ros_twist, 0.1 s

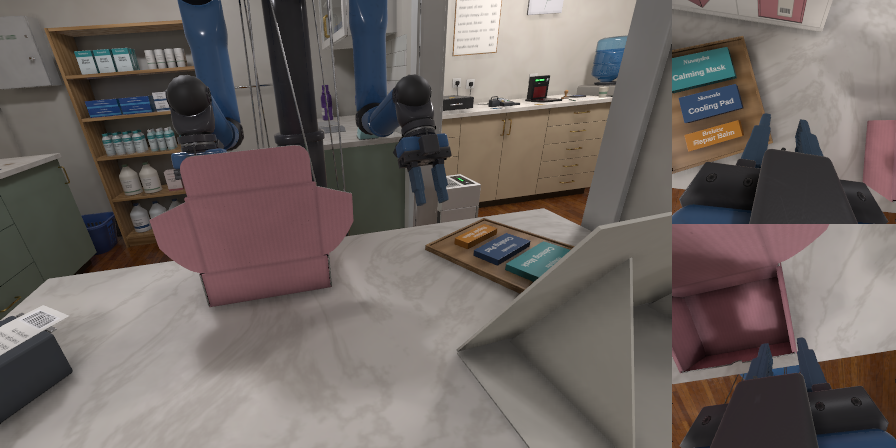R 441 -218 143, 21 0 -98, 0 -100 0, 35. L 507 222 140, 53 0 -85, 0 -100 0, 35. Base. Camera 1099 -50 378, -91 11 -41, 16 98 -8

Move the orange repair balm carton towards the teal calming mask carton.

right_twist: {linear: {x: 0.000, y: 0.000, z: 0.000}, angular: {x: 0.00, y: 0.00, z: 0.00}}
right_gripper: {position: 0.035}
left_twist: {linear: {x: 0.000, y: 0.000, z: 0.000}, angular: {x: 0.00, y: 0.00, z: 0.00}}
left_gripper: {position: 0.035}
cmd_vel: {linear: {x: 0.013, y: 0.238}, angular: {z: -0.01}}
